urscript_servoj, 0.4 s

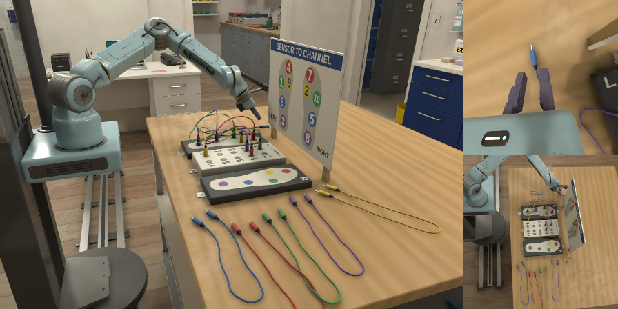R joints -39 65 -60 96 89 38 116, 715 10 54, 57 -14 -81, -23 -97 0, 23. Torso joints 514. Base. Camera 205 -1211 480, 28 87 -41, 95 -31 0
servoj([-0.6807, 1.1421, -1.0477, 1.6813, 1.5461, 0.6646, 2.0159])
rq_move(172)
set_torso([0.514])
set_base([0.000, 0.000, 0.0000])

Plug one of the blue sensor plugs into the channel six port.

servoj([-0.7289, 1.2408, -1.1094, 1.7222, 1.9250, 0.6701, 1.7679])
